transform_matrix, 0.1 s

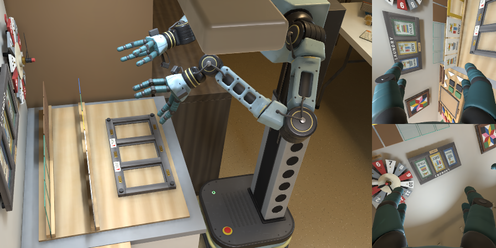R 579 36 438, 93 36 -12, -29 87 40, 112, tips 19 -66 131, 19 66 131, -19 66 131, -19 -66 131. L 547 248 394, 82 -1 -57, -57 1 -82, 112, tips 19 66 131, 19 -66 131, -19 -66 131, -19 66 131. Base. Camera 738 1290 1233, -22 -73 -65, -97 23 6
right matrix: -0.247 -0.287 0.925 0.579 0.336 0.871 0.360 0.036 -0.909 0.400 -0.119 0.438; gripper: 0.112; thumb: 0.019 -0.066 0.131; index: 0.019 0.066 0.131; middle: -0.019 0.066 0.131; ring: -0.019 -0.066 0.131
left matrix: -0.008 -0.574 0.819 0.547 -1.000 0.006 -0.005 0.248 -0.002 -0.819 -0.574 0.394; gripper: 0.112; thumb: 0.019 0.066 0.131; index: 0.019 -0.066 0.131; middle: -0.019 -0.066 0.131; ring: -0.019 0.066 0.131
base: 0.000 0.000 0.000

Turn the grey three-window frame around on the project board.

right matrix: -0.414 -0.070 0.908 0.556 0.181 0.971 0.157 0.011 -0.892 0.229 -0.389 0.392
left matrix: -0.008 -0.574 0.819 0.547 -1.000 0.006 -0.006 0.248 -0.001 -0.819 -0.574 0.394
